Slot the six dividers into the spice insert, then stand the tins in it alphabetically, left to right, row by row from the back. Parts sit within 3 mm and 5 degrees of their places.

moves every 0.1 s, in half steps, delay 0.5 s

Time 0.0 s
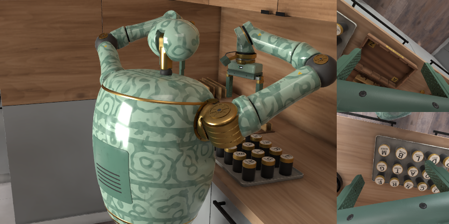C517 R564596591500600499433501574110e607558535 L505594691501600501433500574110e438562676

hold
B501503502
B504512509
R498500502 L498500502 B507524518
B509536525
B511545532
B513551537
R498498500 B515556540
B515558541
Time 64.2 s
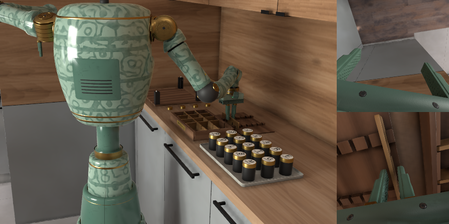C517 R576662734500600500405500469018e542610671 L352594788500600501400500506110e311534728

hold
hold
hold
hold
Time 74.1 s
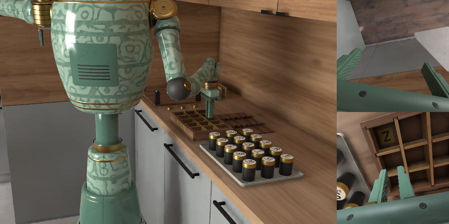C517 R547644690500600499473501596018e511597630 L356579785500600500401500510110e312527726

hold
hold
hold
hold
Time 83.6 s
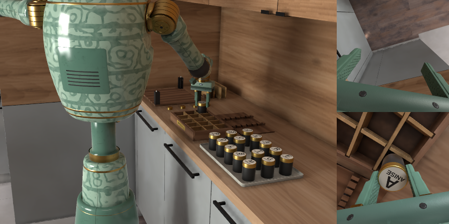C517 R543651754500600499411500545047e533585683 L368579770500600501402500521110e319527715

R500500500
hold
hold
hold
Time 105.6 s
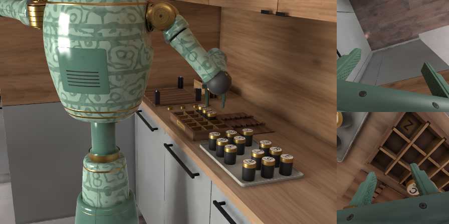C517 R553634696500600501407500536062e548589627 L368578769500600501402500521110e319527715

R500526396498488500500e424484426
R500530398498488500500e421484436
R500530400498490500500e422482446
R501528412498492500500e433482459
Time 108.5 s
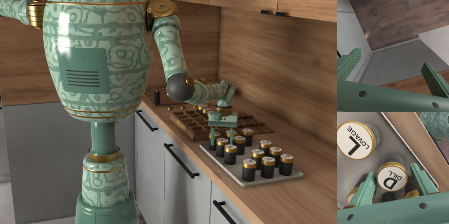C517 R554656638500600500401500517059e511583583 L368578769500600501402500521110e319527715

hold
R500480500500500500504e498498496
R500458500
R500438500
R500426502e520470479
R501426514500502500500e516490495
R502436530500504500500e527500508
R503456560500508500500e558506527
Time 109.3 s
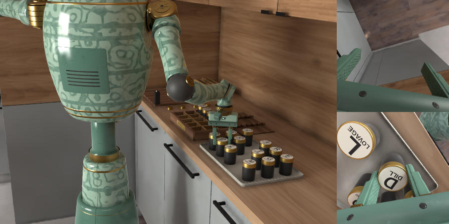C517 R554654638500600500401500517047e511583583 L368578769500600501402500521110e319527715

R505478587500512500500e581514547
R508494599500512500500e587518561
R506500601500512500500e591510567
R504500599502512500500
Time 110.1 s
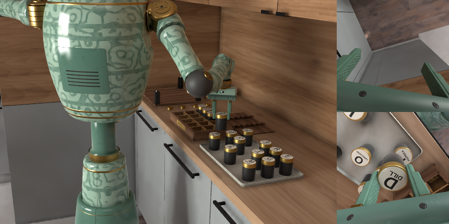C517 R555633656500600499403500525047e529581589 L368578769500600501402500521110e319527715

R506502601502512500500e523518594
R504502599504512500500e511518595
R503500594504510500500e501518590
R502500574502506500500e494514574
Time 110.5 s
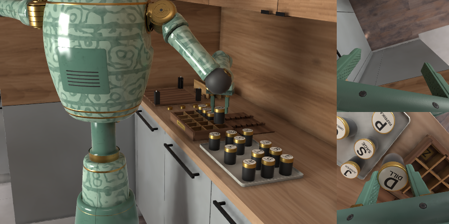C517 R555634678500600499406501535047e546582607 L368578769500600501402500521110e319527715

R500502552
R500500528
R499500508502500500500
hold
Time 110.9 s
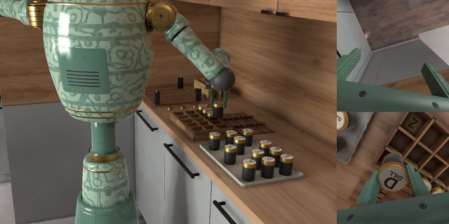C517 R556635700500600499410501543047e551586629 L368578769500600501402500521110e319527715

hold
R498518498
R498540498
R498554498
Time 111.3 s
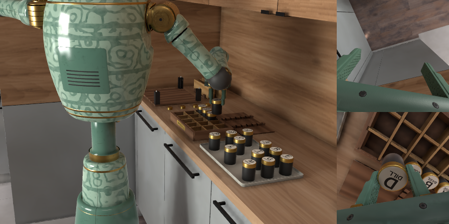C517 R557635713500600499411501546047e550588641 L368579770500600501402500521110e319527715

R500560498
R500560498
R500552500
R500536500
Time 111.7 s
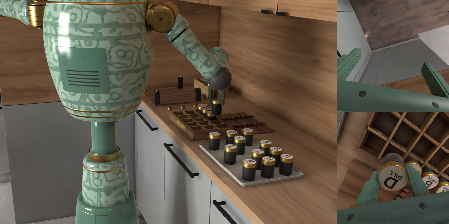C517 R556637712500600499411500546047e549589641 L368578769500600501402500521110e319527715

R500520500
Re492508499
hold
hold
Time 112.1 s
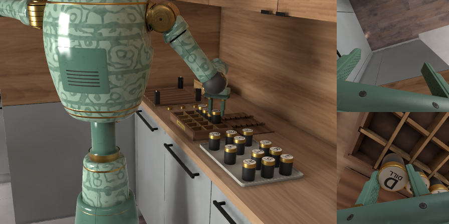C517 R556650712500600499411500546047e545593641 L368578769500600501402500521110e319527715

hold
R500500500
hold
hold
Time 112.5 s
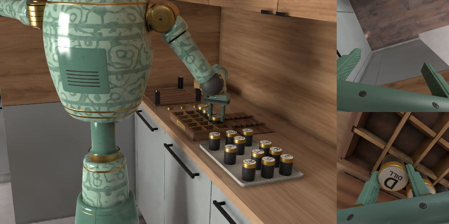C517 R556655712500600500411500546047e543594641 L368578769500600501402500521110e319527715

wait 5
R500500500500500500515
hold
hold
hold
R500494498
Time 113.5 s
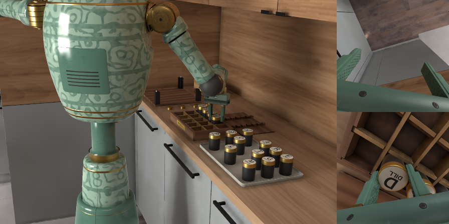C517 R556655712500600500411500546047e543595642 L368578769500600501402500521110e319527715

R500476498
R500456496
R505440482
R515430461
R525438436500496502500
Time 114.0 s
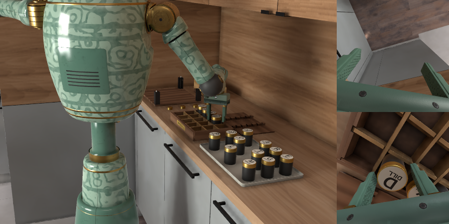C517 R556655712500600500411500546062e543595642 L368578769500600501402500521110e319527715

R535454414500494502500e526464420
R537468407500494500500e513466415
R540474405498492500500e503468416
R540478403498492502500e490472421
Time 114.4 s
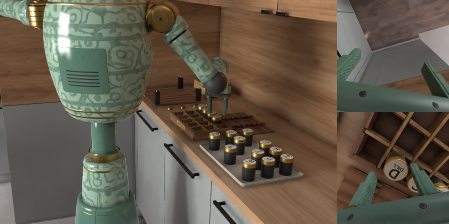C517 R557644710500600500411500546062e546592639 L368579770500600500402500521110e319527715

R540484401498492502500e478480424
R542490401498492500500e469486431
R542494401498492500500e465492439
R542498399498492500500e462496445
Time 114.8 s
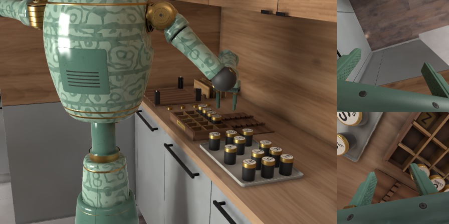C517 R566634691500600501409500542062e552584622 L368578769500600501402500521110e319527715

R542502399498494500500e460498453
R542506399498494500500e461500461
R542510399498492500500e464502469
R540514397498492500500
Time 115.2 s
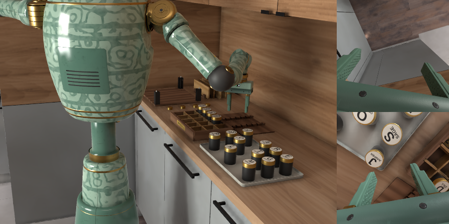C517 R575631670500600501407500536062e547580605 L368578769500600501402500521110e319527715

R540518397498494500500
R540520401498494498500
R542522401498492498500
R540526401498492500500e492506501
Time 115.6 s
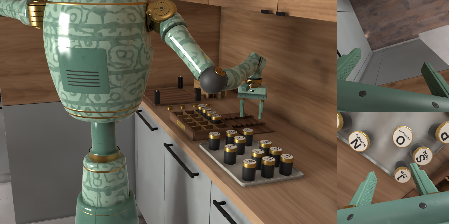C517 R585632648499600500405499531062e539580595 L368579769500600501402500521110e319527715

R540530401500494500500
R540532405500494500500
R537530409498496498500
R528524426498498498500
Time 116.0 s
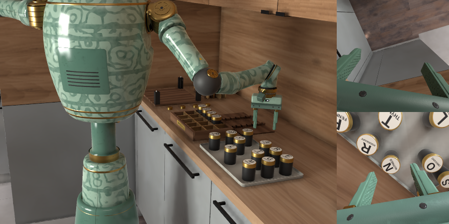C517 R595636627500600500403500526062e533580590 L368578769500600501402500521110e319527715

R518518449
R510510475
R503504492
R500500498
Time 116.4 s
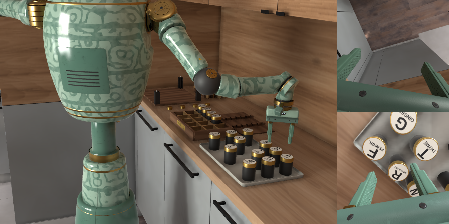C517 R604642606499600501402499521062e534580591 L368578769500600501402500521110e319527715

hold
R500502498
R500516500
R500528502
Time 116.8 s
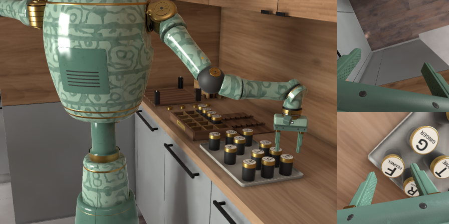C517 R608645597499600500402499520062e537578592 L368578769500600501402500521110e319527715

R500534502
R500534500
R500530500
R500524500
hold
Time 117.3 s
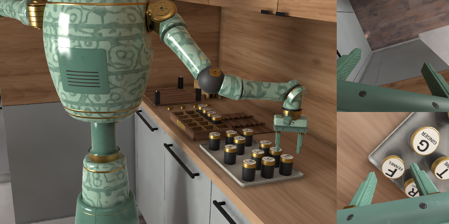C517 R608647597500600500402500520062e537579593 L368578769500600501402500521110e319527715

R500502500
hold
R498500498498500500480
hold
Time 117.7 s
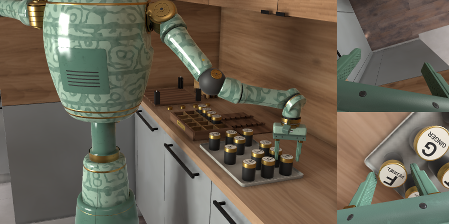C517 R608654597499600500402500520062e539581596 L368578769500600501402500521110e319527715

R500500500
hold
hold
R500500500502500500493
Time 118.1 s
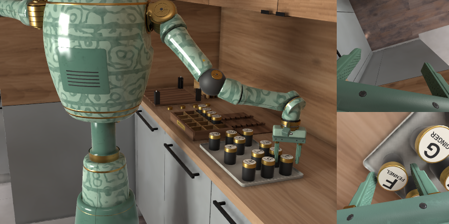C517 R608656597500600500402500520062e539581596 L368578769500600501402500521110e319527715

hold
hold
R500480500500500500504
R500456500
R500436500
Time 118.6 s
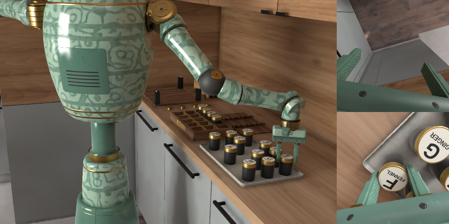C517 R608656597500600499402500520047e539581596 L368578769500600501402500521110e319527715

R498426504500500500500
R493426515e488486477
R485434533500502500500
R473458560500506502500
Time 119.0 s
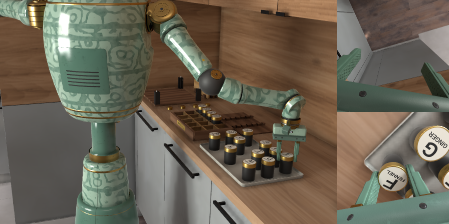C517 R608653597500600500402500520047e538581596 L368578769500600501402500521110e319527715

R463480581502506502500
R461494591502506502500
R458500595502508500500
R458502595502508500500e499512512
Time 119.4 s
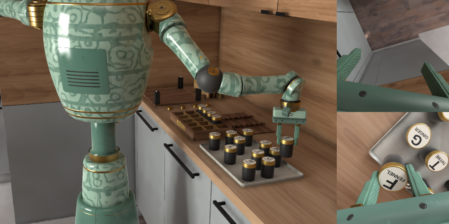C517 R607637600501600499402501520047e536577590 L368578769500600501402500521110e319527715

R458502595502508502500e505514516
R458504595502508502500
R458504597500508500500
R458502597500508500500
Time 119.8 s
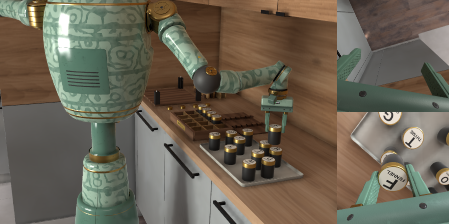C517 R599633617501600499403501525047e533577588 L368578769500600501402500521110e319527715

R459502593502508502500e524510530
R459502593502508502500e525512536
R460500595502508500500e531508541
R461500593502508500500e535506545
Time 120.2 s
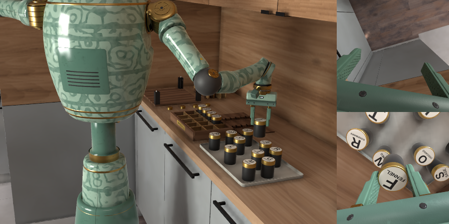C517 R589634638501600499405501531047e534580591 L368578769500600501402500521110e319527715

R461502593502508500500e534508553
R459502593502508500500e533508559
R461500593502506500500e531508565
R460500595502506500500e526512572
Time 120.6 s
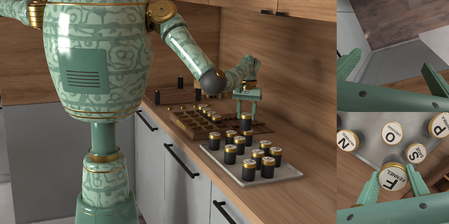C517 R579634659500600499407501537047e539581597 L368578769500600501402500521110e319527715

R463502589502506500500e520514574
R470502570e511512561
R478498548e505508543
R488498525
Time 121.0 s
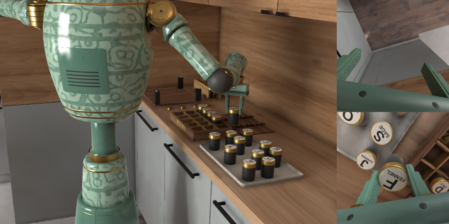C517 R570635679500600499410501543047e547583609 L368578769500600501402500521110e319527715

hold
hold
hold
R500518500
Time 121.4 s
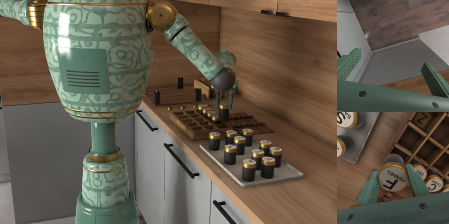C517 R562635696500600499411501545047e551585624 L368579770500600501402500521110e319527715

R500540498
R502554498
R502560498
R502556498e471524508
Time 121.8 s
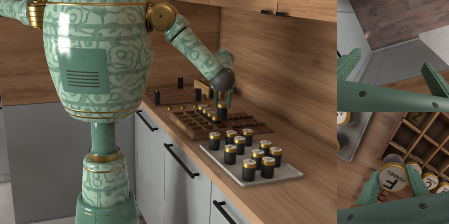C517 R561635698500600500411500545047e551586627 L368578769500600501402500521110e319527715

R500548500
R500534500
R500520498
R500508498
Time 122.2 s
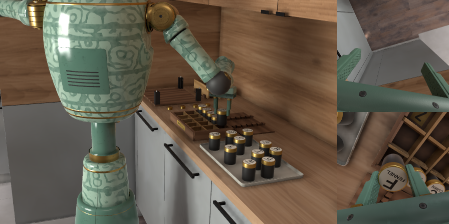C517 R561645698500600499411500545047e548589627 L368578769500600501402500521110e319527715

hold
hold
R500500500
hold
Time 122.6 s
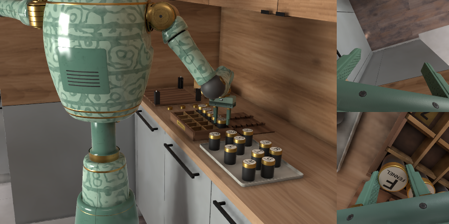C517 R561654698500600500411500545047e543593628 L368579769500600501402500521110e319527715

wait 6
R500498500500500500515
R500500500
hold
hold
hold
R500486498
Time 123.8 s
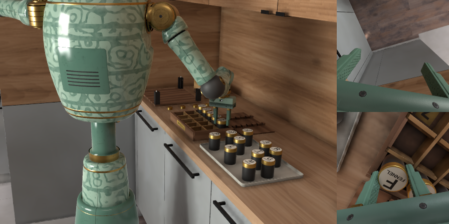C517 R561655698500600500411500545047e543593628 L368578769500600501402500521110e319527715

R500468498
R501448490
R504432476
R512434451e524466452
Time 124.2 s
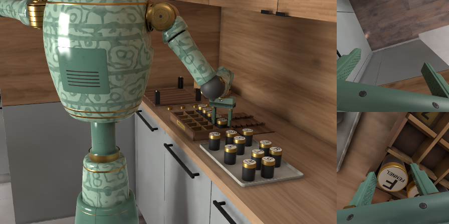C517 R561655698500600500411500545062e543593629 L368578769500600501402500521110e319527715

R518448423498496502500e512464431
R521462407498494502500e498464420
R524470402500492500500e483470416
R524478400500492500500e470476419
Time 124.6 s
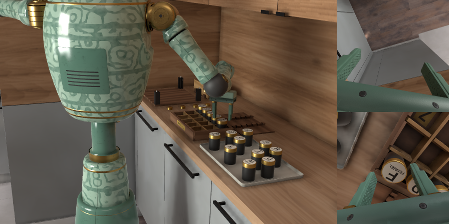C517 R561646697500600500411500545062e545591627 L368579770500600501402500521110e319527715

R522486399498492502500e462482429
R524490398498492500500e455486436
R526496396498492500500e448490442
R524500396498492500500e448492450
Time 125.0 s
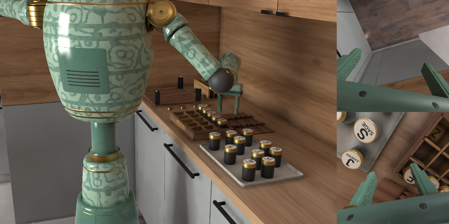C517 R566635680500600500410500543062e548583612 L368578769500600501402500521110e319527715

R524504396498494500500e447494458
R526510396498494500500e449496466
R526514396498492500500e452498472
R524516398498492500500e458500479
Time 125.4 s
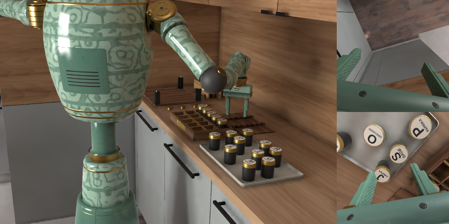C517 R572632658500600501407500537062e540580595 L368579769500600500402500521110e319527715

R522520397498494500500
R524522400498494500500
R524526400498492498500
R524528400498494498500e484506499
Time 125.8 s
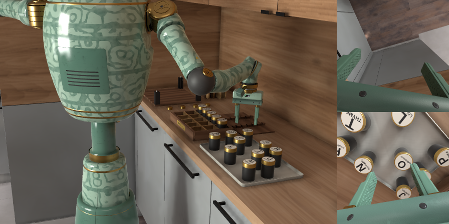C517 R578633635500600500405500532062e528578586 L368578769500600501402500521110e319527715

R524530404500496500500e494508504
R521528417500496500500e502504504
R515522439e504502504
R509512463
